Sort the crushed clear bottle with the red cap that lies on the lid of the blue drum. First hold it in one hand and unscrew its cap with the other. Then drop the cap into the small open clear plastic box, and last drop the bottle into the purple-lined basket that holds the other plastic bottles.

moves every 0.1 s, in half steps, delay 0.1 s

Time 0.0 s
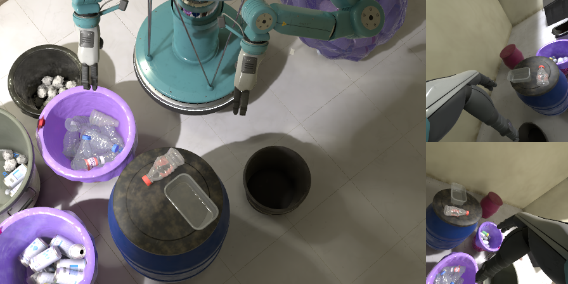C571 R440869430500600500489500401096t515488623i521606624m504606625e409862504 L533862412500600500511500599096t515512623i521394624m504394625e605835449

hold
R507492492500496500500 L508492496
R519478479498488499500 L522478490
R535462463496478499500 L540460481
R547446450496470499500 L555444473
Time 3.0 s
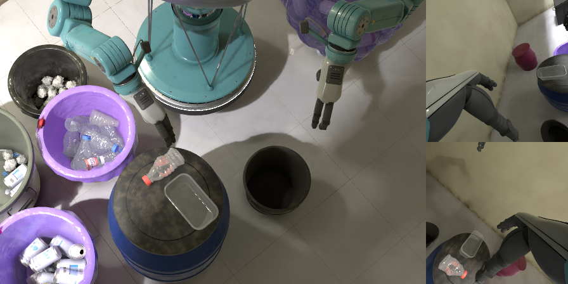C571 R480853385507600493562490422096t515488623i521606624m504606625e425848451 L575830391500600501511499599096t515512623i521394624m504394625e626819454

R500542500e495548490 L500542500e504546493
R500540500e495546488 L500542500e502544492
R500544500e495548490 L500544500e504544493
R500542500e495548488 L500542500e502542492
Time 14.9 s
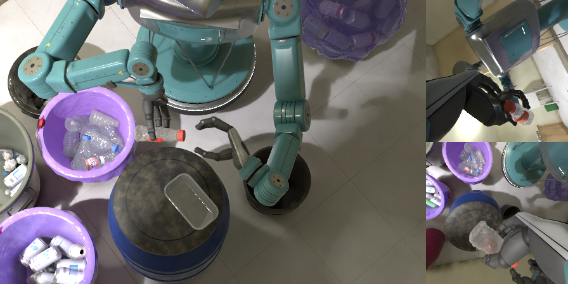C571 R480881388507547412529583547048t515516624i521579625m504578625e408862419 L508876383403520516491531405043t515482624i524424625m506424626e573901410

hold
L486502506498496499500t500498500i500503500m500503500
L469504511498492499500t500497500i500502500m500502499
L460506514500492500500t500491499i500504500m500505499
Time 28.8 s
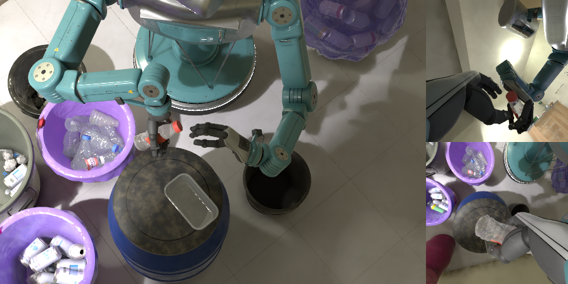C571 R480887377491550414528584546000t516537621i521559622m504541622e414863416 L506877385402519506519598489041t515481625i524425625m506425626e583922433

R497500503507522517500e530450493 L503496499535496496500
R497502503507522517500e531452495 L503498499535496496500
R498500506508522515500e530454497 L501498496535498496500
R496500505508520515500e532456498 L501500496535498496500
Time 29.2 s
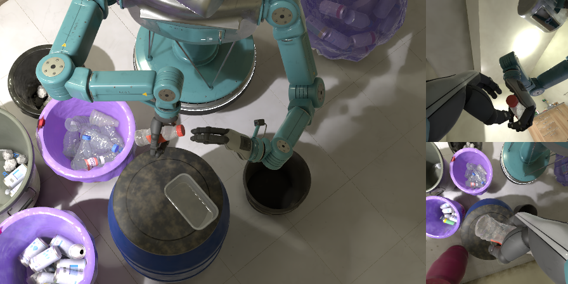C571 R479887378474552419525585546000t516537621i521559622m504541623e420854415 L507877385402520509521597512042t515481625i524425625m506425626e588922436

R497502503508520515500e536456499 L501498496535498496500
R497502503506520514500e534464500 L503498497535496496500
R499500504505518512500e529472501 L501498498535496495500
R499500502503514509500 L501498498533498496500
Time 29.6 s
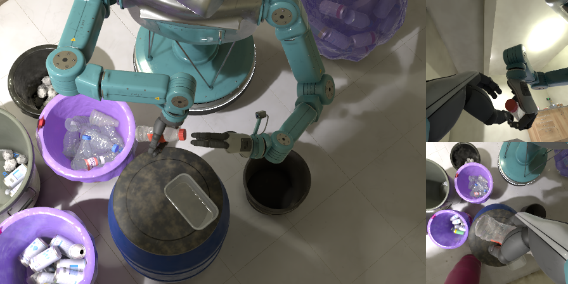C571 R477887379455552428523585547000t516537621i521559622m504541623e427845414 L507876384403520513524589539042t515481625i524425625m506425626e595920438

R498502499504510508500e516484501 L501498496528498497500e536476499
R498500499503506505500 L501498498521498498500
Rt499507498i499493497 L502498501513498500500
L500500500506500500500
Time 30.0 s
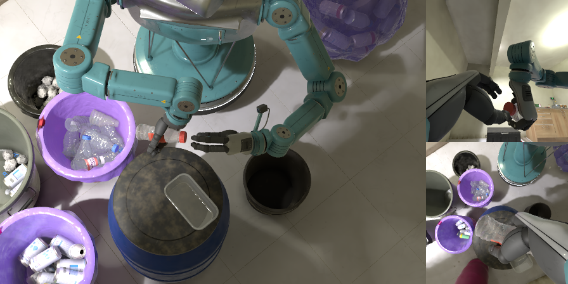C571 R477887380448551432522585547000t516537621i521559622m504541623e431841415 L507876384403520515525579556042t515481625i524425625m506425626e602915438

hold
hold
L487506502t500498500i500503500m500502500
L475512505
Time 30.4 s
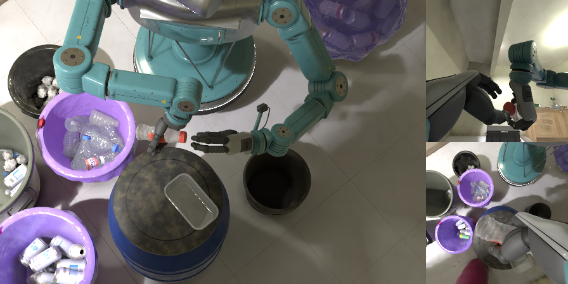C571 R477887380448551432522585547000t516537621i520557621m504541623e432841415 L507876384403520516525578557042t515481625i524425625m506425626e603915438

L467512504i500502500
L469510505
L473506504
L482504503
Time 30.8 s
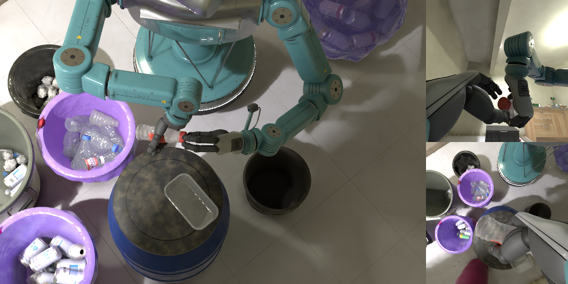C571 R477887380448551432522585547000t516537621i520557621m504541623e431841415 L501879385403520516525578557038t515479625i524427625m506427626e599916437

L489502501
L496502501
hold
hold
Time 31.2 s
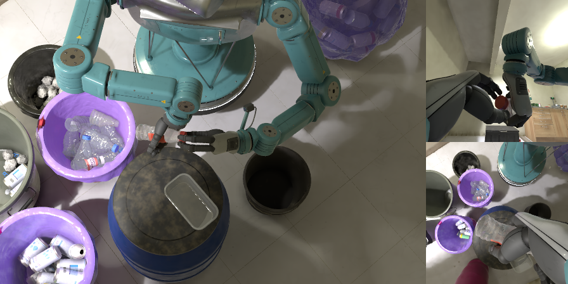C571 R477887380448551432522585547000t516537621i520557621m504541623e431841415 L499879385403520516525578557037t515479625i524427625m506427626e598917436

hold
L499498502500498500500t500494500i500505500m500505500
hold
L499498502t500494500i500505500m500506500
Lt500494500i500505500m500506500
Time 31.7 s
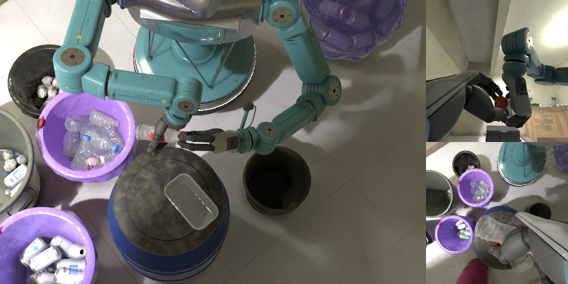C571 R477887380448551432522585547000t516537621i520557621m504541623e431841415 L499879385403520515525578557029t516475625i524431625m506431626e598917436

Lt500494500i500505500m500506500
Lt500499500i500505500m500501500
Rt498507499m501495497 Lt500495498i499502499m500503498
Lt501488496i499504498m500505497
Lt501481495i499507498m500508497
Lt501480494i499508498m500508497
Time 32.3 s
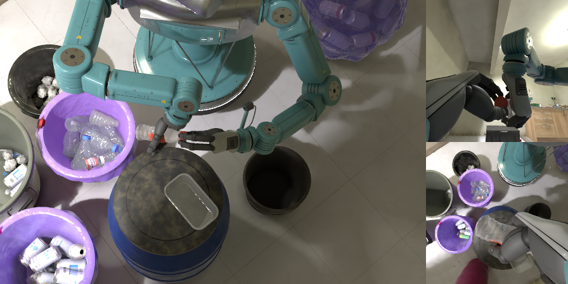C571 R477887380448551432522585547000t515536622i520557621m504541623e431841415 L498879385403520515525578557024t515473625i524435625m506435625e598917436

hold
Lt501482495m500509497
Rt499506498i500495499m500496498
Rt500502499i500498499m500499499
Rt500499500i500501500m500501500
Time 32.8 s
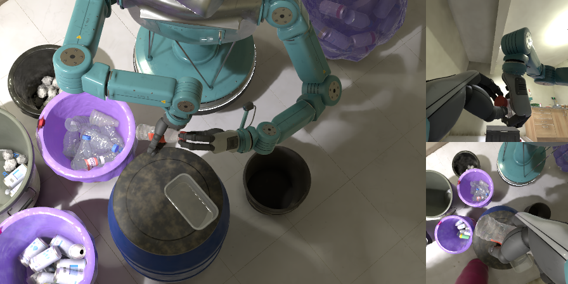C571 R477887379448551432522585547000t515536622i520557621m505542623e431841415 L498879385403520515525578557022t515472625i524435625m506435625e598917436

Rt500499500
Rt499498500i500502500m500502500
Rt499498500i500502500
Rt500495500i500507501m499508500
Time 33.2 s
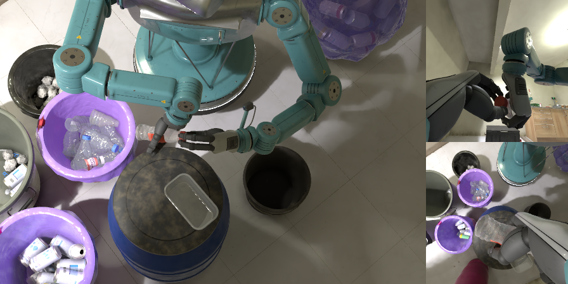C571 R477887380448551432522585547005t515532622i520560621m505545624e431841415 L498879385403520515525578557022t516472625i524435625m506435625e598917436

Rt500487502i500518504m499521501
Rt500478501i500529503m499534501
Rt500474501i501529502m500529501
Rt500485500i501515500m500520500
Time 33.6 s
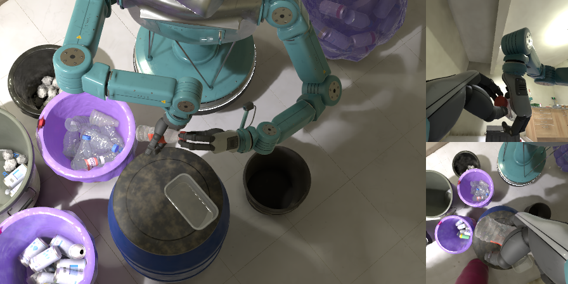C571 R477887380448551432522585547045t515517624i521583625m504570625e431841415 L498879385403520515525578557022t515472625i524435625m506435625e598917436

Rt500495500i500502500m500510500
Rt500503500i500495500 L500500500497500501500
R502500501499494496500t500503501i500495501m500502501 L500500500491500501500
R503502499496488492500i500495500 L500500500482504503500e479514500
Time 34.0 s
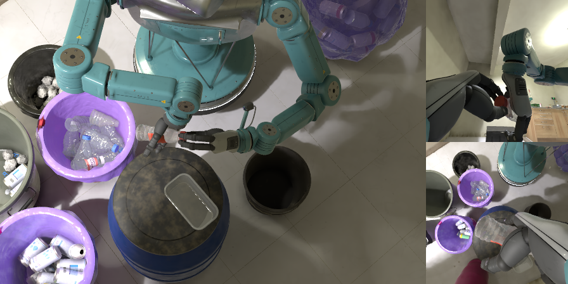C571 R477887380448551432522585547064t515508624i521590625m504584625e431841415 L499879385403519515524579556022t515472625i524435625m506435625e598917436

R503502499494480487500i500496500 L498500499471506505500
R505504497491474482500i500497500e455502509 L498500499462508507500
R505504497492470480500 L500500500458508506500
R505502497492470480500i500499500 L500500500456508505500
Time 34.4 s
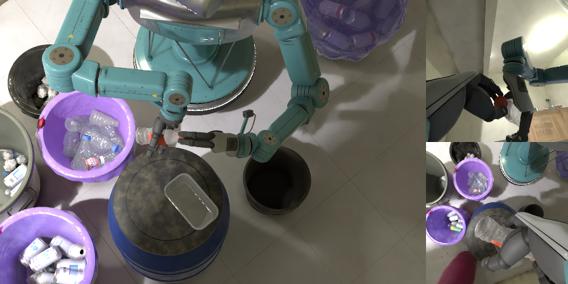C571 R478888379465552422523586546061t515509625i521585625m504585626e425842416 L498879385403519515523591535022t515472625i524435625m506435625e591921436

R504504495492470480500 L500500500458510506500
R504504495492472480500 L500500500458510506500
R503504497493476483500 L500500500465508505500
R503504497494480487500t500501499 L500500500473506504500
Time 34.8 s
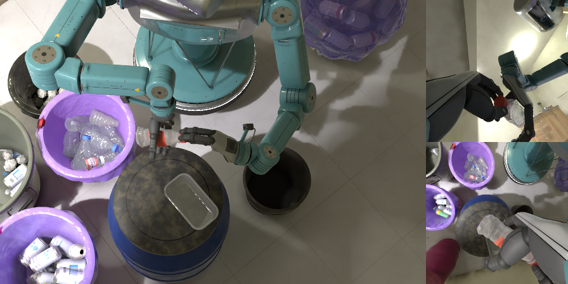C571 R480888378487550415525585546061t515509625i521584625m504585626e415845418 L498879385403520515521597508022t515472625i524435625m506435625e582922433

R503502499496488492500 L500498500485504501500e495494488
hold
hold
hold
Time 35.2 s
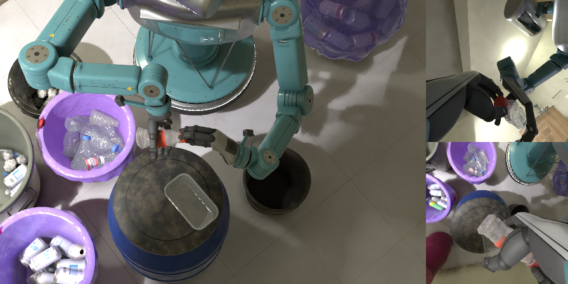C571 R481889377498548412526585546060t515510624i521584625m504585626e410848419 L498879385403520515520598495022t515472625i524435625m506435625e579921430

L500500500518494502500
L500502500540490500500
Rt500500501 L499502502563486499500e545512544
L499502502578482498500
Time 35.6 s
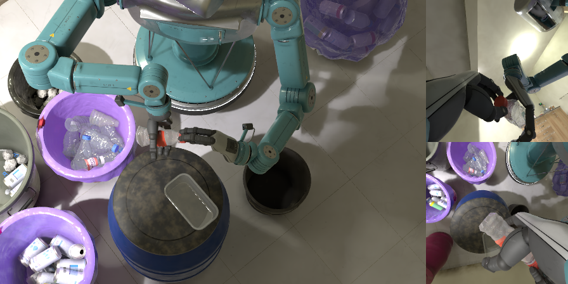C571 R481889377498548412526585546060t515510624i521584625m504585626e410848419 L498879385403518514520597515022t515472625i524435625m506434626e581923433

L501500503585478498500
L499498502582478499500t504483495
R500502500 L500498500571482502500
L503498499554484503500
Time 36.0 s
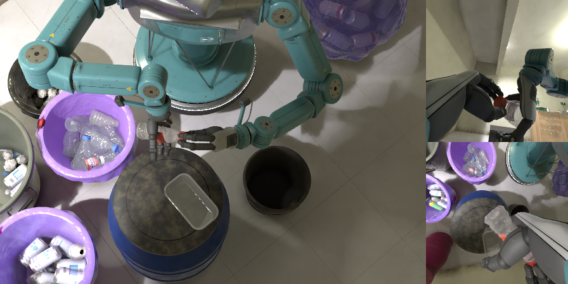C571 R481889377498549413526585546061t515509625i521585625m504585626e410848420 L498879386401514509517571568022t512471624i524435625m507433626e600917439

L503500497531490502500t507483495
L503500497
hold
L501498498500498500500
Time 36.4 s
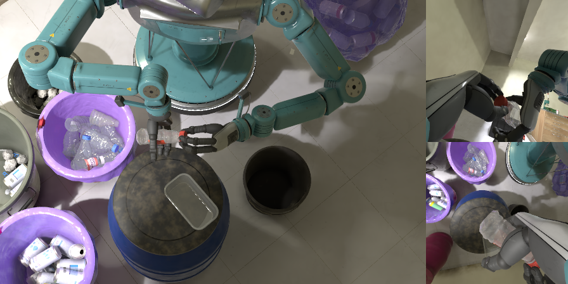C571 R481889377498548413526585546061t515509625i521585625m504585626e410848420 L498879386401512507513557581022t517472624i524435626m507435625e612902433

Lt501482495i498509497
hold
hold
R503500499499498496500t500499500i500497500m500497500
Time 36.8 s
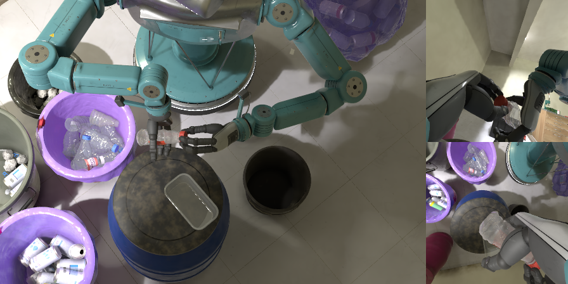C571 R481889377498548412526585546060t515509625i521585625m504585626e410848419 L498879385401512506512557582022t517472624i524434626m506435625e612901433

R503500497497494491500i500495500m500495500
R503502497496492486500i500495500m500495500
R505502497496492486500i500495500m500495500 Lt500483495
R505502497495492488500i500495500m500494500
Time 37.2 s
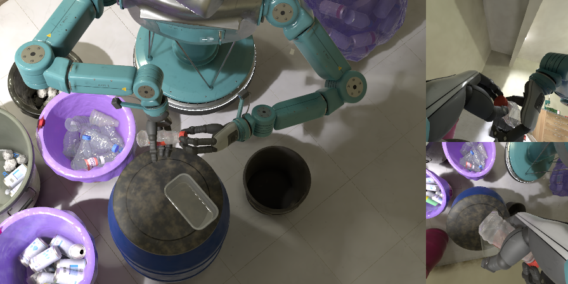C571 R482889377505547412530584546057t515508625i521580625m504580626e407850420 L498879385401512506512557582022t517472625i524434625m506435625e612901433

R505500497497494491500i500495500m500494500
Ri500495500m500494500
Ri500495500m500494500
Ri500495500m500494500
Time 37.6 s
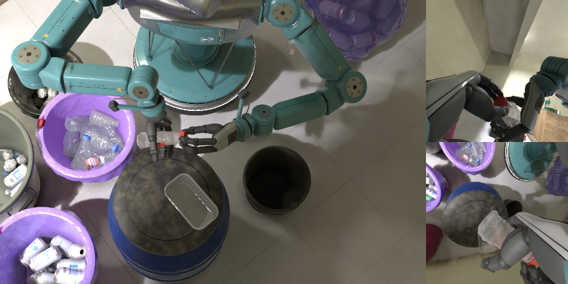C571 R483889376510545411533583545051t515508625i521574625m504573626e405852422 L499879385401512506512557582022t517472624i524435625m506435625e612901433

Ri500501500m500494500
Ri500502500m500494500
Ri500502500m500494500
Rm500494500
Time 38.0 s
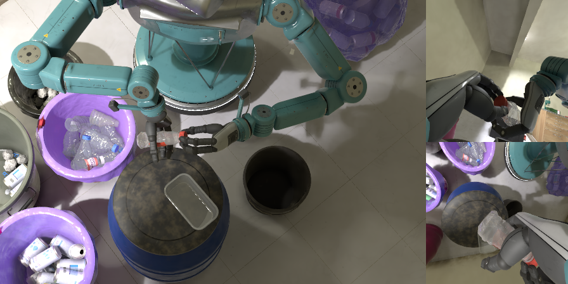C571 R483889376510545411533583545047t515508625i521574625m504565626e405852422 L498879385401512506512557582022t516472624i524435625m506435625e612901433

Rm500494500
Rm500494500
Rm500494500 Lt499483495m499508497
Rm500494500
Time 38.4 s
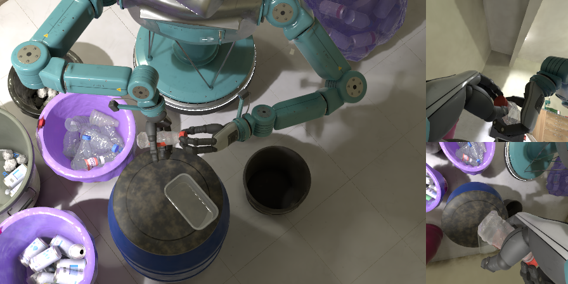C571 R483889376510545411533583545043t515508625i521574625m504558626e405852422 L498879385401512506512557582022t516472624i524435625m506435625e612901433

Rm500494500
Rt500507500i500497500m500498499
Rt501519498i500490498m501496497 L500500500
Rt502529495i500484496m501494495
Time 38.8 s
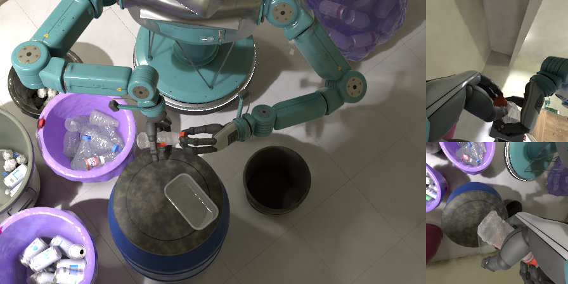C571 R483889376510545411533583545037t515510625i521572625m504553625e405852422 L498879385401512506512557582022t515472624i524435625m505435625e612901433

Rt502527494i499483495m501493496
Rt501522495i499482495m500490497
Ri499485496m500490498
Rt500510498m500492498
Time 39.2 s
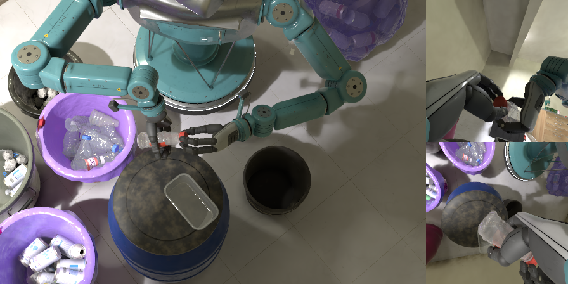C571 R483889376510545411533583546004t516533620i520558622m504545621e405852422 L499879385401512506512557582022t515472624i523435625m505435625e612901433

Ri500491498
Rt500510498i500493498
hold
hold
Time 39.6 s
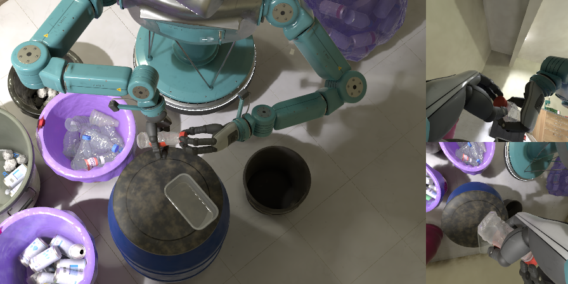C571 R483889376510545411533583546002t516532621i521555621m506542622e405852422 L498879385401512506512557582022t515472624i523435625m505435625e612901433

hold
Ri500495499m499495497 Lt501491498i500504499m500504499
Lt501500500i500501500m500501500
Lt500501500i500499500m500499500
Lt500501500i500498500m500498500
Lt500501500i500497500m500497500
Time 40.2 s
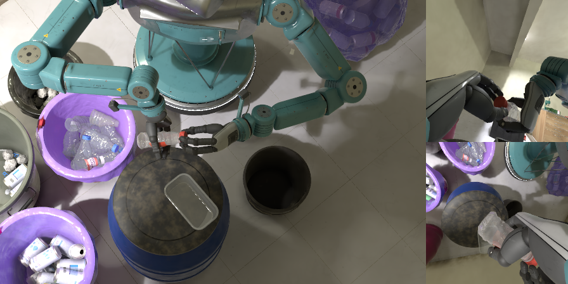C571 R483889376510545411533583545002t515532621i521556622m505542621e405852422 L499879385401512506512557582026t515474625i524433625m505433625e612901433

Lt500502500i500497500m500497500
Lt500508500i500493500m500493500
Lt500507500m501494500
Lt500505500
hold
Lt501500500
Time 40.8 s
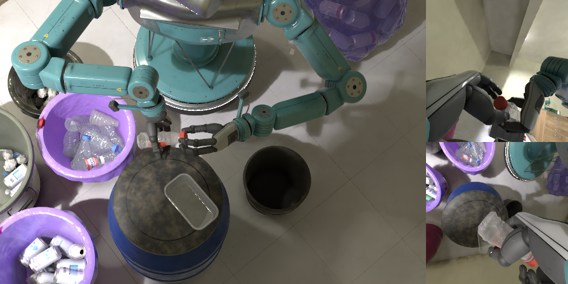C571 R483889376510545411533583545002t515532621i521556622m505542621e405852422 L498879385401512506512557582040t514481625i524426625m506426625e612902433

hold
L499500502491504501500
L497498501475508500500
L499498497454510498500e421600538
L501500496434514498500e393600533
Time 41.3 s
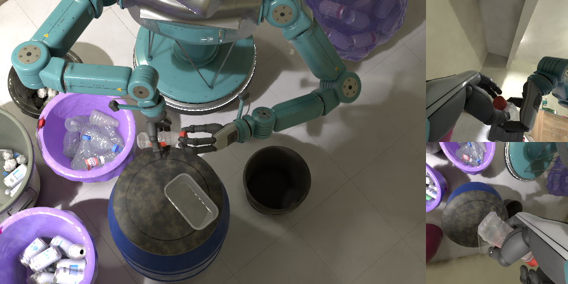C571 R483889376510545411533583545002t515532621i521556622m505542621e405852422 L498878386401512508514563576040t515481625i524426625m506426625e608909436

L503500499420516500500
L502500501416518500500e405536482
L500498500416520500500
L500496500416520498500
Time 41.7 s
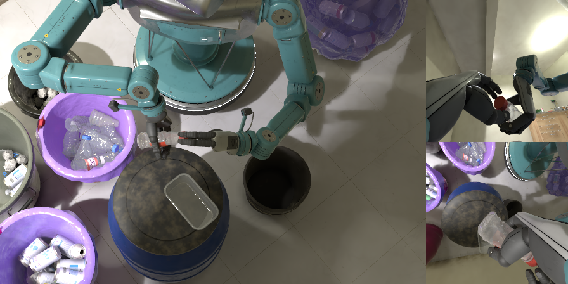C571 R483889376510545411533583545002t515532621i521556622m505542621e405852422 L499879385402517510520590539040t515481625i524426625m506426625e586924438

L499498502416518498500
L499498502415518498500e474460437
L499498502415518498500
L500498500417518497500
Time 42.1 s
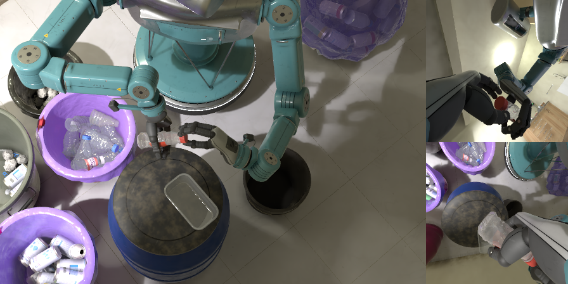C571 R483889376510545411533583545002t515532621i521556622m505542621e405852422 L499878385404524510520593470040t515481625i524426625m506426625e576919427

L499498502417518497500
L499498502417518497500
L499500502423518496500
L500500500437514499500
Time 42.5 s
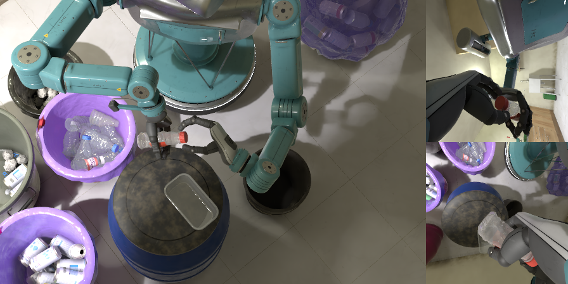C571 R483889376510545411533583545002t515532621i521556622m505542621e405852422 L499878385405530506514558420040t515481625i524426625m506426625e572909416

L502500501456510499500e504472480
L500500500475506498500
L500500500490502499500
hold
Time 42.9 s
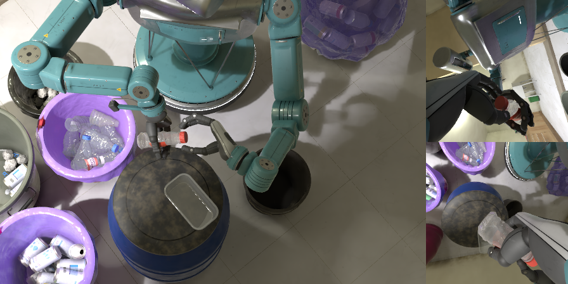C571 R483889376510545411533583545002t515532621i521556622m505542621e405852422 L499878385406533503507527404040t515481625i524426625m506426625e572903411

L500500500500500500500
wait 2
L499500502500498500500t500494500i500505500m500505500
L499500504499496497500
Lt500494500i500505500m500505500
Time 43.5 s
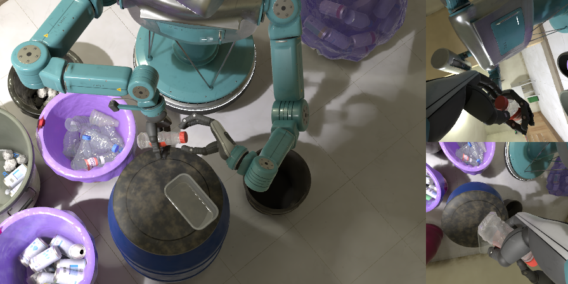C571 R483889376510545411533583545002t515532621i521556622m505542621e405852422 L499878385406533502507526404039t515480625i524427625m506427625e572903411

Lt500495500i500505500m500505500
Lt500495500i500505500m500505500
Lt500500499i500505500m500505500
Li500506500m500505500
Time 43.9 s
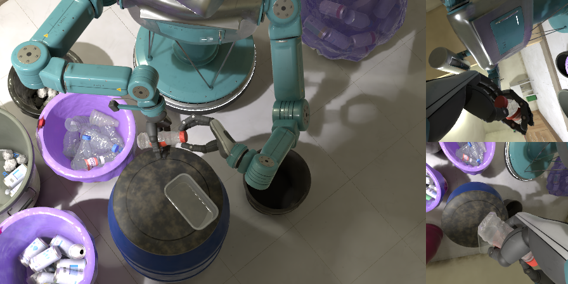C571 R483889376510545411533583545002t515532621i521556622m505542621e405852422 L499878386406534501508526404026t515474625i524433626m506433625e572903411

Lt500495499i500502500m500501500
Lt501487498i499503499m500502499
Lt501480496i499505498m500504498
Lt501480495i499508497m500507497
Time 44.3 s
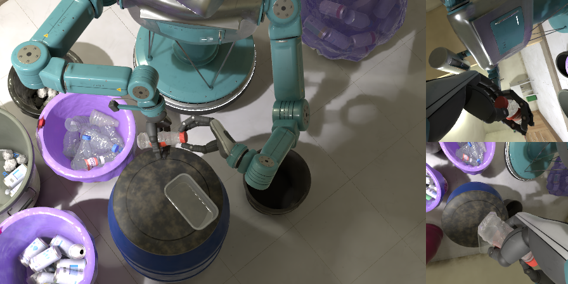C571 R483889376510545411533583545002t515532621i521556622m505542621e405852422 L499878386406534501508526404024t515474624i524435626m506435626e572903411

Li499510497m500509496
Lt502478493i498512496m499511495
Lt503468487i497517494m499516493
Lt504464484i497518493m499517492
Rt502511498i499493498 L500500500504498501500i497518493
L500500500508498501500t504465485i497519493
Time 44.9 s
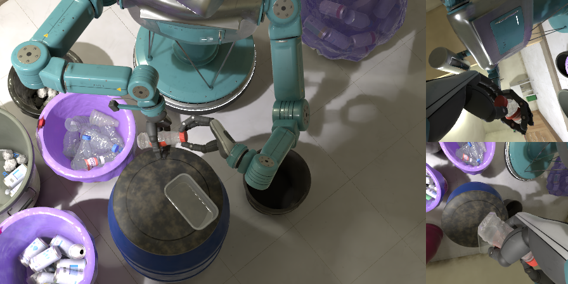C571 R483889376510545411533583545002t515532621i521556622m505542621e405852422 L498878386406534501508526404021t516471624i525435625m506436625e572903411

L500500500511496499500
R498500499501500498500 L500500500511496499500
L501500498510496501500
L501500498510496501500
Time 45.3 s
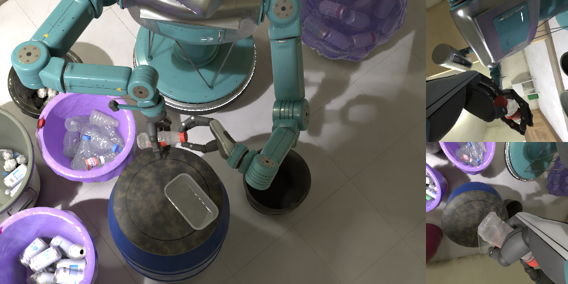C571 R483889376511545411533583545002t515532621i520556622m505542621e404852422 L498878385406534501511532406020t514471624i526436625m506436625e573904412

L501500498510496501500
R500500500 L502500501510496501500
L502500501511496499500
L501500498511496499500t508465485m499518492
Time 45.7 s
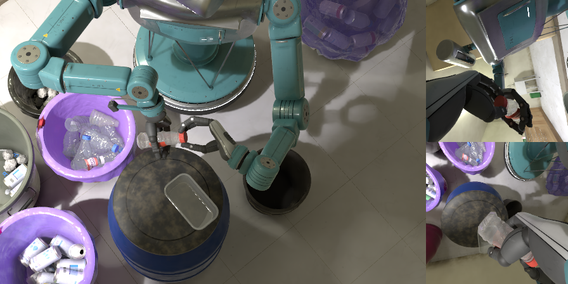C571 R483889376511545411534582546002t515532621i520556622m505542621e404852422 L498878385406533500513539409020t513471624i526437625m506435625e573906413

L501500498510496501500
L500500500510496501500
L502500501511496499500
L500500500511496499500t510465485
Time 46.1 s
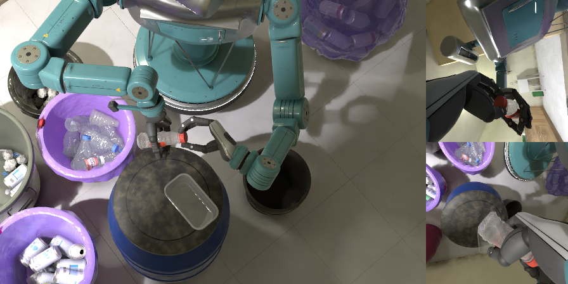C571 R483889376511545411534582546002t516531621i520556622m505541621e404852422 L498879385406533500515545412020t512471624i526437625m506435625e573907414

L501500498508498501500
hold
Lt512465484i495517493
hold
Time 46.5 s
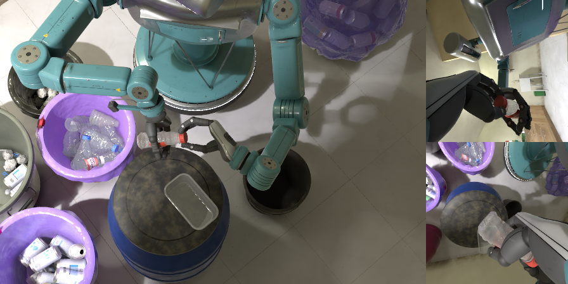C571 R483889376511545412534582546002t516531621i520556622m505541621e404852422 L498879385406533501517550415020t511471624i525437625m506435625e573908415

hold
L502498501504496501500
L502498501508494501500t513464484
L503498499511496499500
L501498498511496499500
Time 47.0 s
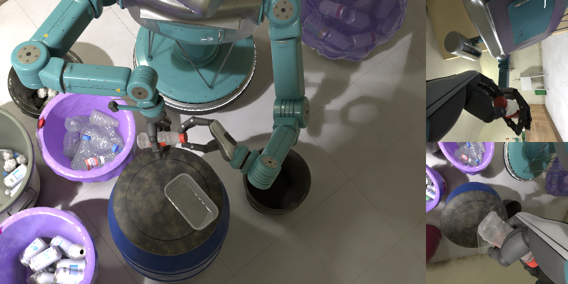C571 R483889376511546412534582546002t516531621i520556622m505541621e404852422 L498878385406533500518552416020t511471624i524437625m506435625e574909415

L501498498510496501500
L503498499510496501500t515464483m499519491
hold
hold
